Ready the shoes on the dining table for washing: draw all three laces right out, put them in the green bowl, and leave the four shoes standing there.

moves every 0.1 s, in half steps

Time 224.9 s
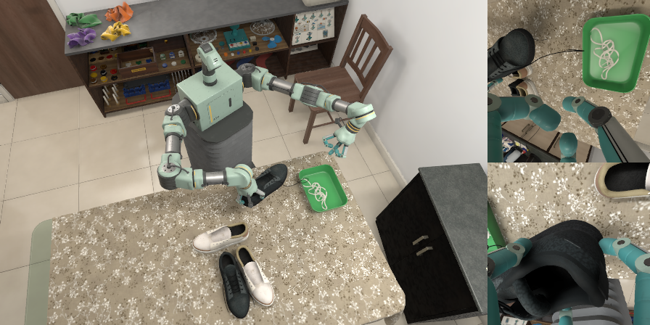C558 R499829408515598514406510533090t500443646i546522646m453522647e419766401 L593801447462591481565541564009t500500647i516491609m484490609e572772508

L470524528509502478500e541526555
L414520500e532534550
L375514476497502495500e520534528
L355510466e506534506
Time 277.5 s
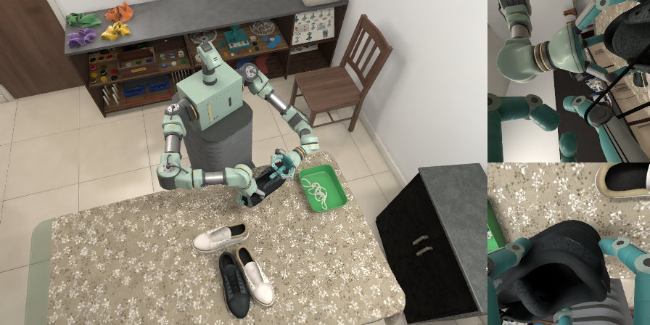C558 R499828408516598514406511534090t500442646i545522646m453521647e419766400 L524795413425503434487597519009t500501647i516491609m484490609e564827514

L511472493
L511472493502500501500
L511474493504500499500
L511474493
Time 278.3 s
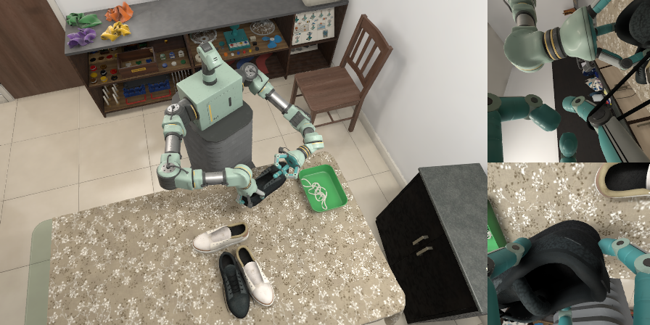C558 R499829408516598514406511534090t500442646i545522646m453521647e419766400 L527789410425504434486597521009t500500647i516491609m484490609e566821510

L513474494504502501500
L513474494
R499496504500498500500t499529497i482485496m529477491 L511474493504500499500
L511474493
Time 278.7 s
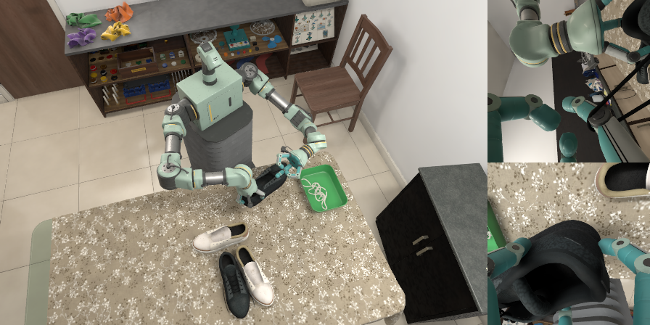C558 R499829408516598514406510534090t500442646i545522646m453521647e419766400 L529785408425504434486596523009t500500647i516491609m484490609e566817508

L511474493
L511474493503500499500
L511474493
L510474495
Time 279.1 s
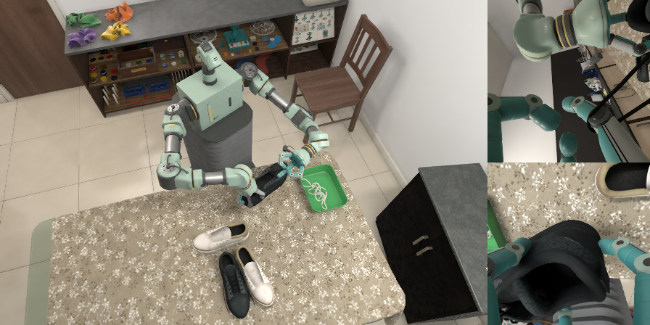C558 R499829408516598514406511533090t500442646i545521646m453521647e419766400 L531782407425505434486596524009t500499647i516491609m484490609e567813507

L510476495504500501500t500499499
L510474495
L511474493
L511474493503500499500
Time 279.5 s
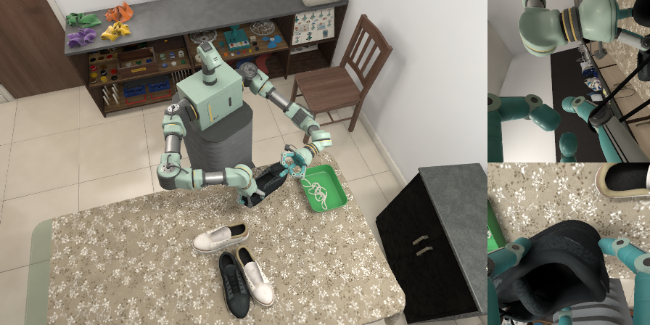C558 R499829408516598514406510533090t500442646i545521646m453521647e419766400 L532779405425506434485596525009t500499646i516491609m484490609e567810505

L511474493503502499500
L511474493
L511476493504500499500
L511474493
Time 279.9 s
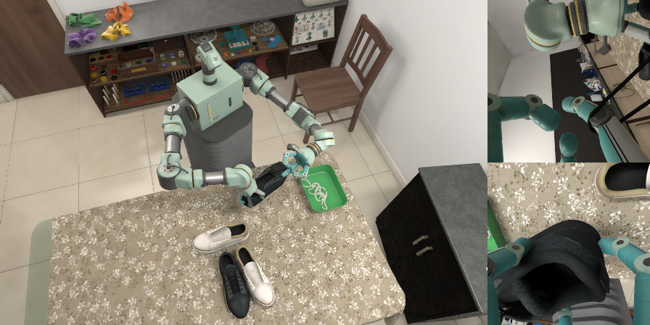C558 R499829408516598514406510533090t500442646i545521646m453521647e419766400 L534776404424507435485595527009t500499646i516491609m484490609e566805503

L520480502506502496500t500500501
Rt499530496i482486496 L534488519511506485500
L553498536517508474500t500501501
L569502552522510465500
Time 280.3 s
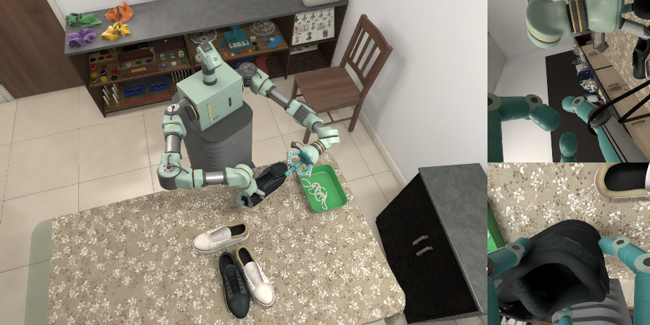C558 R499829408515598514406510533090t500442646i546521646m453521647e419766400 L538774405424514437491595531009t500499647i516491609m484490609e568799503

L580504559526512460500
L585504563526512458500
R502484501501496498500 L585504563527514456500
R510462495501490498500 L584506565527514456500e488400486
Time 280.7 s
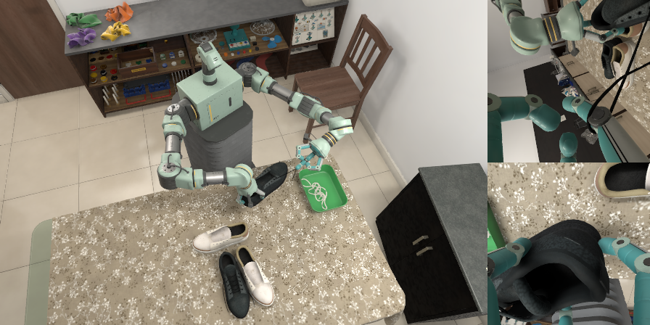C558 R499829408515598514406510533090t500442646i546521646m453521647e419766400 L551775414425537445512589543009t500500647i516491609m484490609e571785505

R518436491501482498500 L581508568526512458500e485414482
R525418487501478498500 L581514575524510459500e490430491
R529408488501474498500 L582522585520508464500
R530404486501474498500 L586530599514504469500
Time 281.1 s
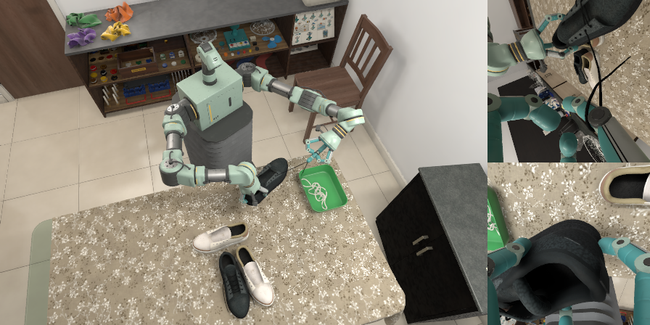C558 R502819406514598515403510523090t500442646i546521646m453521647e423760402 L563778424432558455533579553009t500500647i516491609m484490609e571775505

R532402487498472499500 L586538610509502473500
R530402486498472499500 L586540616505500477500
R532402487498472499500 L585544620503500478500
R530402486501472498500 L583546619503498478500
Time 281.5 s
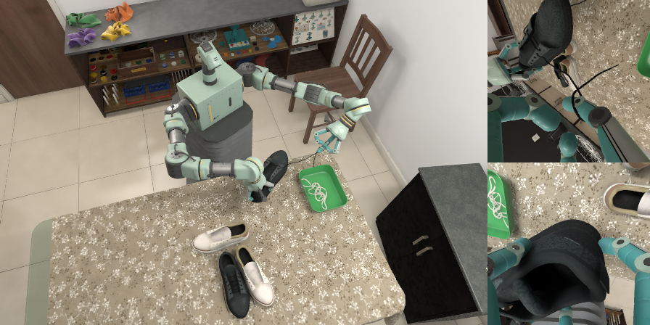C558 R506807404512598516401510511090t500442646i546521646m453521647e430752406 L575783438439567458542572555009t500500647i516491609m484490609e578778517

R530402486501472498500 L581544619503498478500
R528402486501474498500 L581546619505498478500
R528406486501474498500 L581544619505500478500
R523412487501476498500 L581544619504500480500
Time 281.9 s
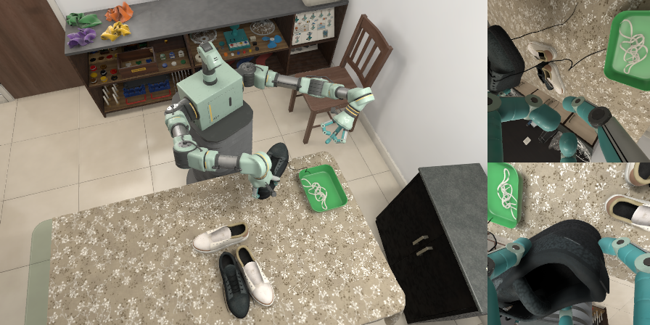C558 R512791401509598517401510495090t500442646i546521646m453521647e439744412 L590792458449575458550565557009t500500647i516491609m484490609e585782533

R518430489501480498500 L581544619502500480500
R510454495 L581544619502498480500
L580544616503498478500e513512582
L579544614505498478500e508508578
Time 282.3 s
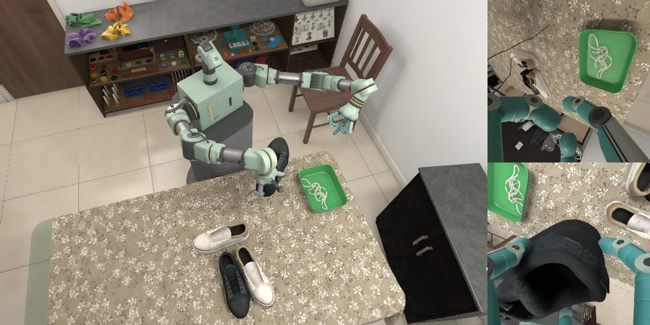C558 R515783400508598518401510486090t500442646i546521646m453521647e445740417 L603799475457580459556559558009t500500647i516491609m484490609e588785547

R496494501 L568538602504498480500
L555532583503500484500
L538520558
L521510534
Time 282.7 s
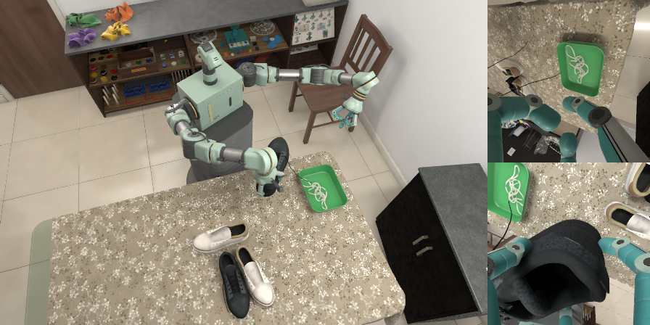C558 R515783400508598518402510486090t500442646i546521646m453521647e446740417 L613805489464584460560553559009t500500647i516491609m484490609e588786557

L507502517501500496500
hold
hold
hold
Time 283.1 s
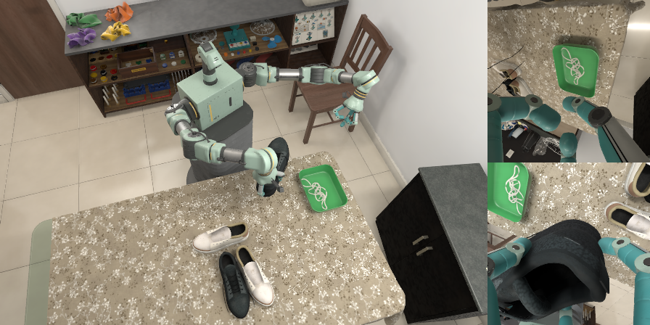C558 R515783400508598518402510486090t500442646i546521646m453521647e446740417 L615806491466585460561552559009t500500647i516491609m484490609e588786558

hold
hold
hold
R493498502 L494496498
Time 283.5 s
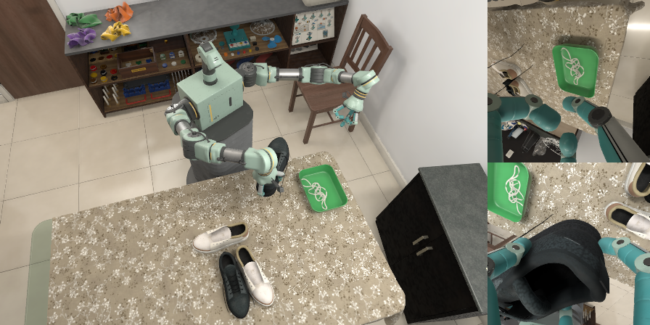C558 R515783400508598518402510486090t500442646i546521646m453521647e446740417 L615806491466585460561552559009t500500647i516491609m484490609e588786558

R491498503 L492496498
hold
hold
hold
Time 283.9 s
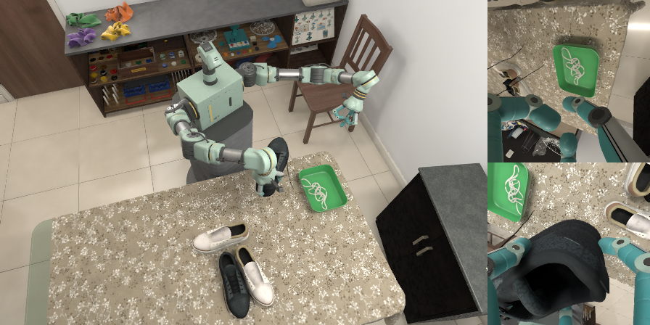C558 R514783400508598518402510486090t500442646i546521646m453521647e445740417 L614806491466585461561552559009t500500647i516491609m484490609e588786558

R495498503
hold
hold
hold
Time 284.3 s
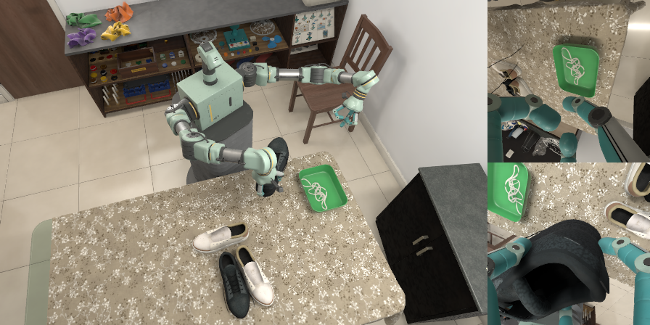C558 R514783400508598518402510486090t500442646i546521646m453521647e445740417 L614806491466585460561552559009t500500647i516491609m484490609e588786558

Lt500503501i501499503m499500503
Lt500521506i507496518m493496518
Lt500546508i527485536m473485536
Lt500565501i546473533m453473533
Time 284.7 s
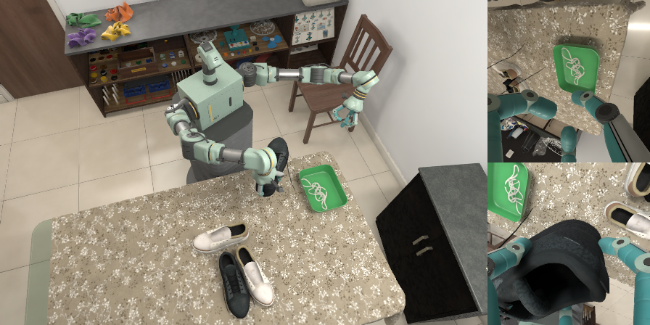C558 R514783400508598518402510486090t500442646i546521646m453521647e445740417 L614806491466585460561552559036t500522654i524486629m476486629e588786558

Lt500557495i543475519m457475519
Lt500534493
Lt500517494i513492498m487492498
hold
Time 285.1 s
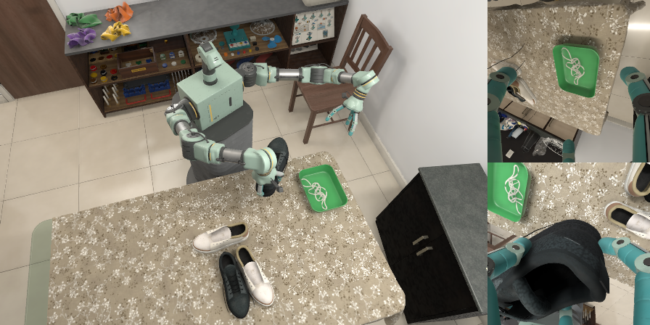C558 R514783400508598518402510486090t500442646i546521646m453521647e445740417 L614806491466585460561552559140t500578648i567461648m433461648e588786558

hold
Li502499500
Rt499530496i481487496 Lm499500500
hold
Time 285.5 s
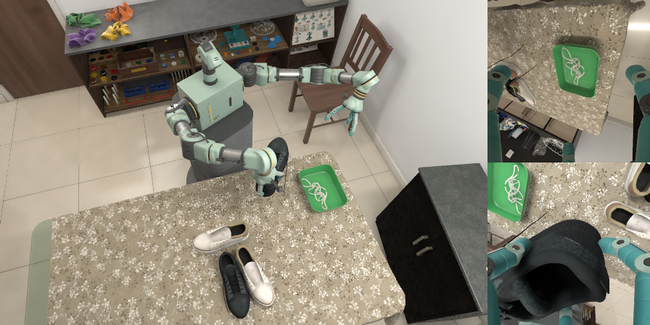C558 R514783400508598518402510486090t500442646i546521646m453521647e445740417 L614806491466585460561552559142t500582646i571458647m429459646e588786558

L490498497t500493500i494504500m505503500
L475504488495498503500t500487500i489507500m511506500
L453514476489496503500t500488500m510506500
L424526463482494505500t500491500i491505500m509505500
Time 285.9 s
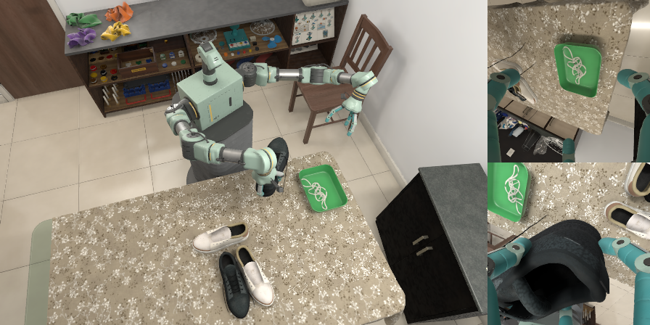C558 R514783400508598518402510486090t500442646i546521646m453521647e445740417 L612806489465584459560554559125t500570647i561465647m439464647e588788559

L402534452477492505500t500494500i491505500m510506500
L388540445474492508500t500496500i490505500m510506500
L381542440472492508500t500495500i491505500m509506500e484592524
L379542440472492510500t500494500i491506500m510506500e480594517
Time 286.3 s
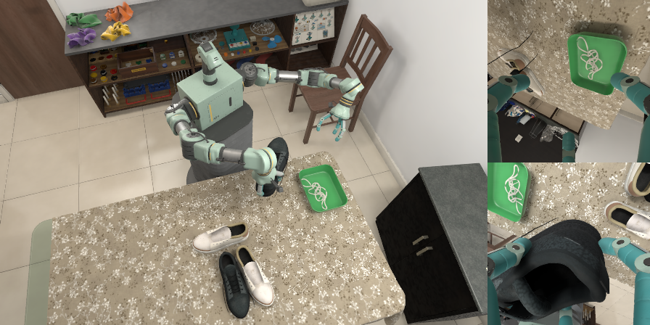C558 R514783400508598518402510486090t500442646i546521646m453521647e445740417 L597812481465578448556562555104t500563647i551470647m450471647e587800565

L377542437472492510500t500492500i491506500m510506500e474600508
L377544437472492510500t500492500i490506500m510505500
L377544437470492509500t500492500i490506500m510506500
L377544437470492507500t500492500i490506500m511506500
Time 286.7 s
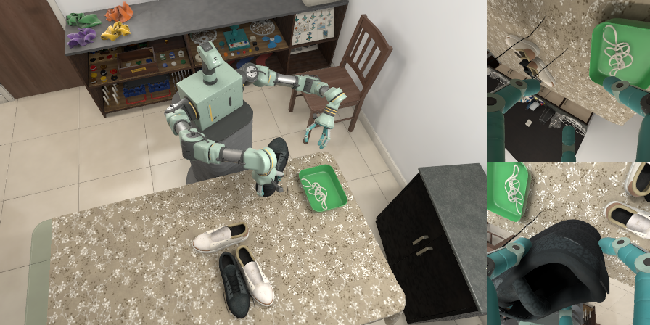C558 R514783400508598518402510486090t500442646i546521646m453521647e445740416 L580819471464568436551572547080t500553647i540477647m461478647e583814567

L377544439470492507500t500492500i489506500m511506500
L379542440472492508500t500489500i489506500m511506500
L386540442474492508500t500488500i495503500m505503500e447604468
L406532453477494507500t500488500i495503500m505503500
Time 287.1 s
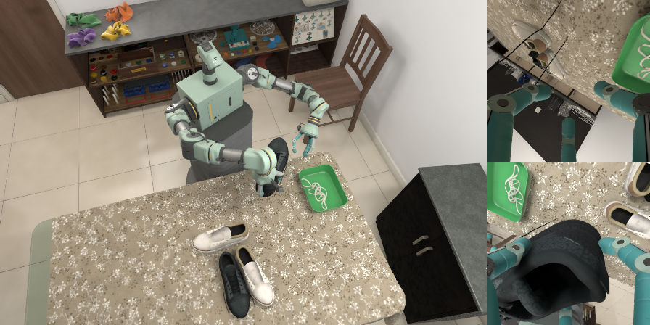C558 R514783400508598518402510486090t500442646i546521646m453521647e445740416 L562826461465557425547580539053t500541647i528484647m473484647e577829565

L429524465484496505500t500488500i496502500
L456512480489498503500t500496499i492504498m507504498
Lt500499500i498501500m501501500
Lt500496499i496502498m504502498
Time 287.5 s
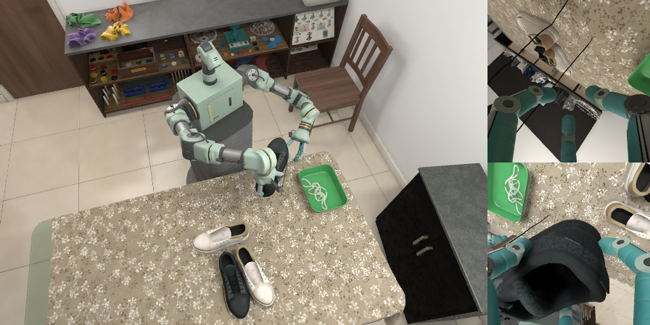C558 R514783400508598518402510486090t500442646i546521646m453521647e445740417 L554829456465550421544583533040t500532646i522487646m478487646e571837562

Lt500488497i488507495m511507495
Lt500497500i502499500m498499500
Lt500501501i505497502m495497502
hold
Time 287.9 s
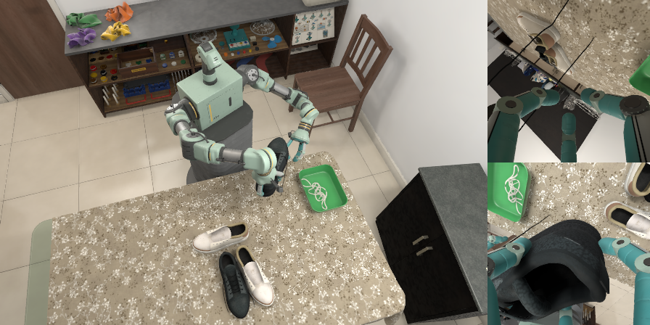C558 R514783400508598518402510486090t500442646i546521646m453521647e445740417 L553829456465550421544584533034t500527646i521488645m479488645e571838562

hold
L497498501
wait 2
L490510486493520468500
L482520471487540435500
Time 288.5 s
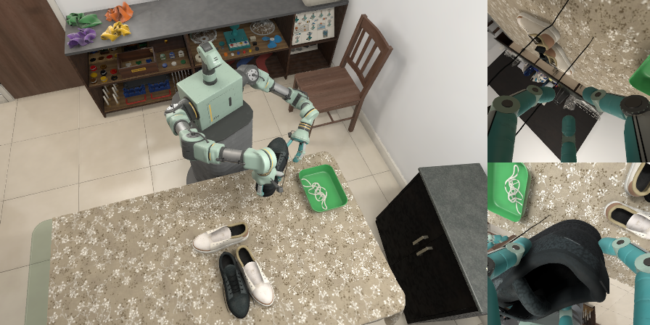C558 R514783400508598518402510486090t500442646i546521646m453521647e445740417 L553829456465550421544583533039t500528646i524486647m476486647e571838562

L474530456483560404500
L470534448481568389500e490504413
L469534446480576386500e488504408
L467534445480580386500
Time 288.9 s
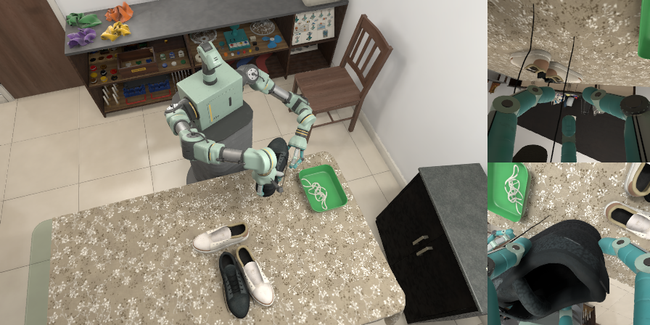C558 R514783400508598518402510486090t500442646i546521646m453521647e445740417 L550835449469560427587549503039t500528646i524486647m476486647e570838551

L467536445483586389500
L467536445487590391500
L469534446490590396500
L472532451491584405500e480492418
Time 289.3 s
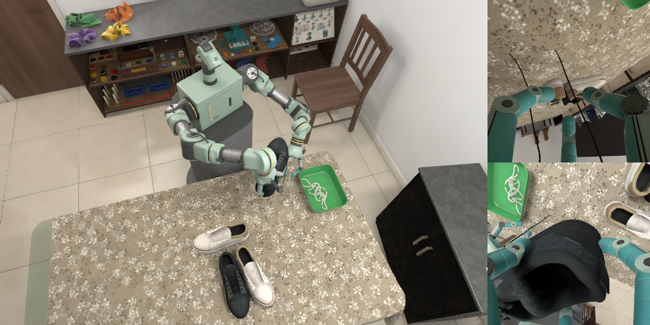C558 R514783400508598518402510486090t500442646i546521646m453521647e445740417 L545841441475571435591495459039t500528646i524486647m476486647e569837538

L478522465493562430500
L485512481495538456500
hold
hold
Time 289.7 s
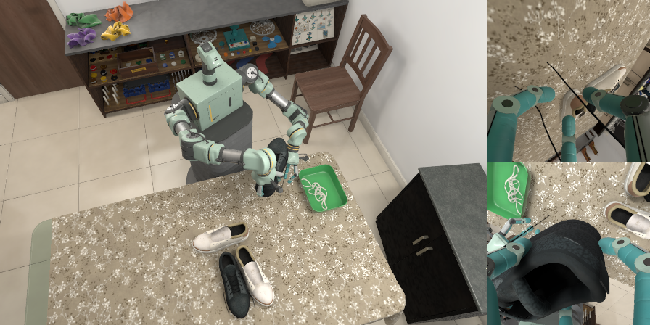C558 R514783399508598518402511486090t500442646i546521646m453521647e445740417 L543844436480577439572469437039t500528646i524486647m476486647e567837531

hold
L499496502500500500500
L498496499i499500500
L493496489t500495499i493504498m507504498
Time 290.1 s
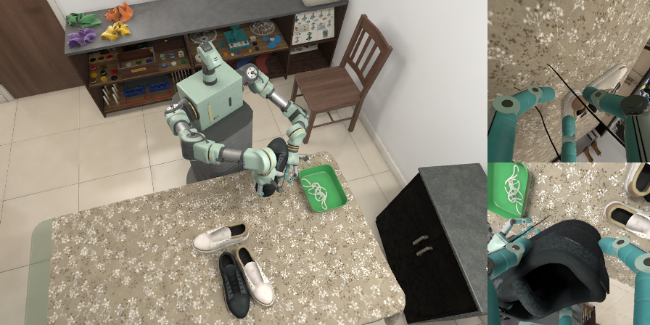C558 R514783400508598518402511486090t500442646i546521646m453521647e445740417 L543844436480577439571468437039t500528646i524486647m476486647e567836530

L487496475t500498500i498501500m502501500
L482496465t500493498i492505497m508505497
L482496458t500500501i502499501m498499501
L482496458t500501501
